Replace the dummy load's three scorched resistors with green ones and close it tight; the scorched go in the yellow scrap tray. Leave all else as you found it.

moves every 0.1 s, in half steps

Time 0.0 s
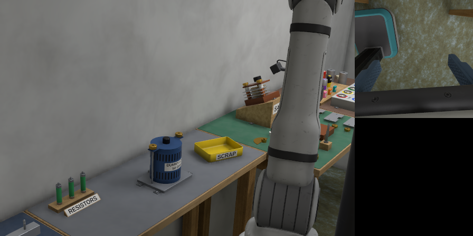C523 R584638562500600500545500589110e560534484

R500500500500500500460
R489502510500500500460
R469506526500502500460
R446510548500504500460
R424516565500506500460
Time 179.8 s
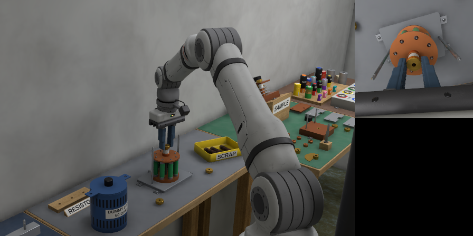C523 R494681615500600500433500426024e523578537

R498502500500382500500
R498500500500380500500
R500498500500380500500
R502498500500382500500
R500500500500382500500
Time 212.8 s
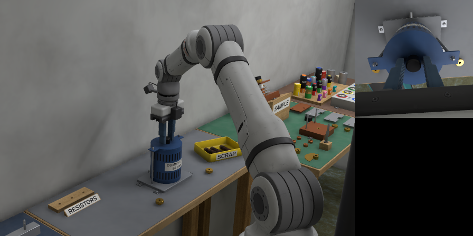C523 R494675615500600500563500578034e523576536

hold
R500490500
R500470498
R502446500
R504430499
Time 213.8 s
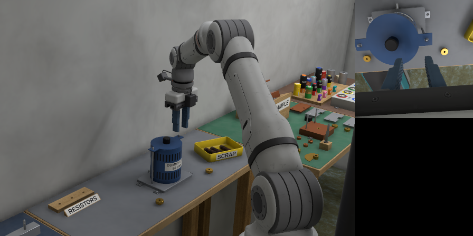C523 R505666619500600499562500578035e529573536

R576578528
R576578528
R576578528
R572578527
R564576524
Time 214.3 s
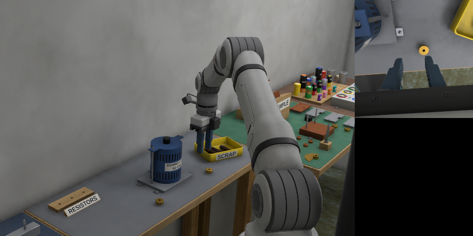C523 R525688626500600499562501578035e538585545

R545566516502500500500
R523552509
R506532503
R500514500
hold
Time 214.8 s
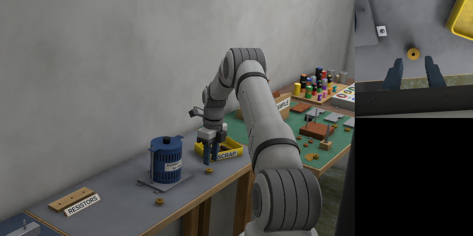C523 R532700628500600500563500578035e541593549

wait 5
R500500502
hold
R500500500
hold
R500502500
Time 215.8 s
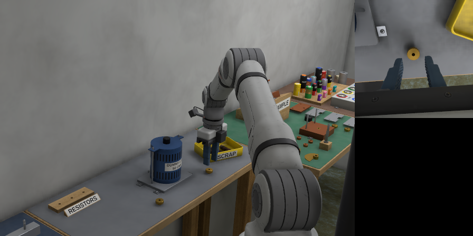C523 R532700629500600500563500578035e541593549

R498520500
R496536501
R496540501
R500534500
R500518500
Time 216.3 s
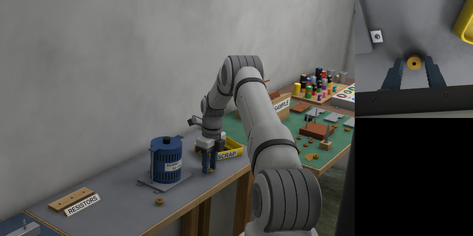C523 R531708629500600500563500578035e541598551

R500504500
R500500500
R500500500500500500481
hold
hold
hold
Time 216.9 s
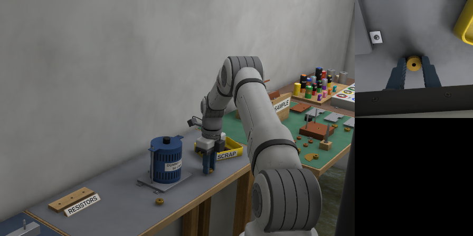C523 R531709629500600500563500578024e541598551

hold
hold
hold
R500500500500500500490
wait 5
R500480500500496500500
R498456498500490500500
R486428498500474500500
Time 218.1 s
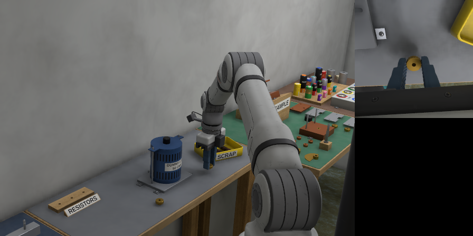C523 R530702629500600500558500582023e541595550

R469410498500458500500
R449400499500444500500
R439400496500434500500
R433400495498430500500
R433404497498430500500
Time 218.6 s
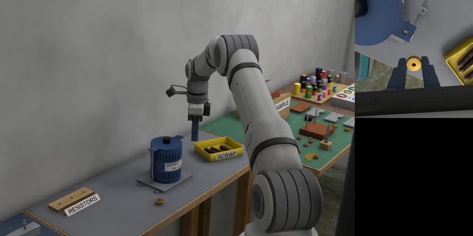C523 R515675628500600500503500600023e535583544

R437414498500432500500
R443432497500438500500
R459474497500450500500
R476516499500462500500
R490540501500476500500
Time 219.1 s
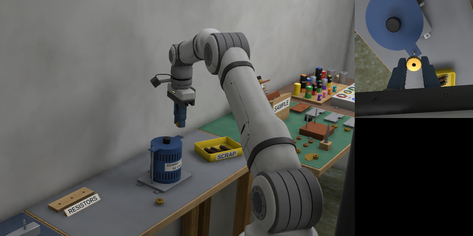C523 R504667628500600500457500590023e529582541

R498542500500488500500
R500526500
hold
hold
hold
R500504498
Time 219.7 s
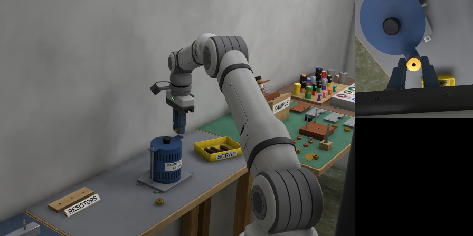C523 R504672628500600500454500589023e528584542

R500508498
R500510500
R500510500500506500500
R502506500500546500500
R500500500500590502500
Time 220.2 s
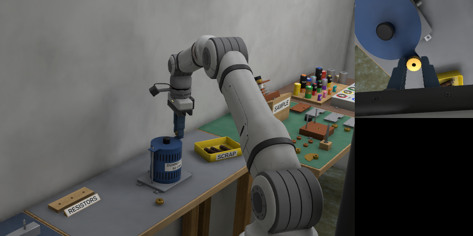C523 R504674628500600500467500594023e528585543

R500500500500610500500
R500502500500612500500
R500500500500612500500
R500500498500614500500
R500500498500614500500
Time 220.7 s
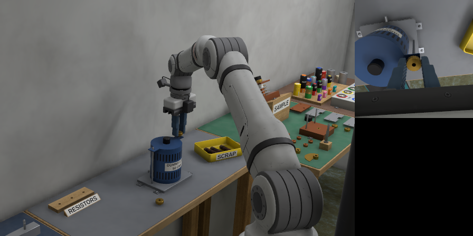C523 R504674628500600500573500568023e528585543

R500500498500614500500
R500500498500612500500
R500500498500612500500
R500500498500614500500
R500500498500614500500
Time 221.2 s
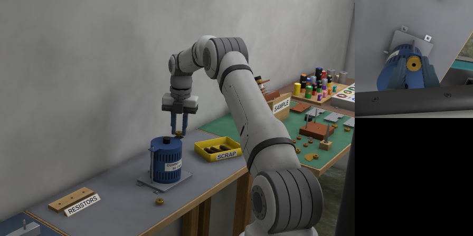C523 R504674628500600500595500469023e528585543

R500500498500614500500
R500500498500614500500
R500500498500612500500
R498500498500612500500
R498500498500614500500
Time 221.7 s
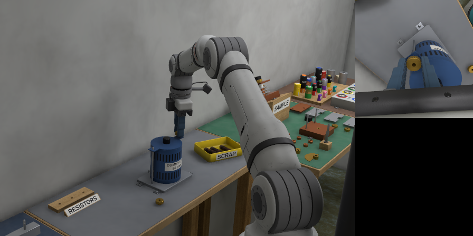C523 R504674628500600500529500404023e528585543

R498500498500614500500
R498500498500612500500
R498500500500612500500
R498500500500614500500
R498500500500606500500
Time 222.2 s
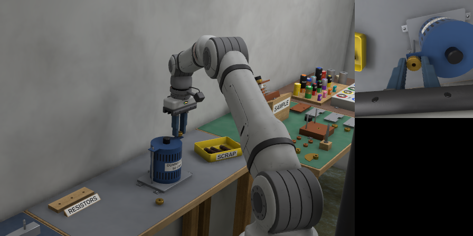C523 R504674628500600500423500436023e528585543

R498500500500566500500
hold
R498500500500504500500
hold
hold
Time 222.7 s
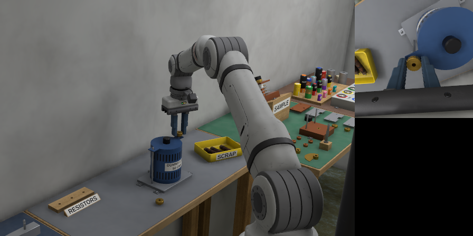C523 R504674628500600500412500453023e528585543

R498500500500448500510
R498500500500398500509
R498500500500380500500
R500500500500380500500
R502500500500382500500
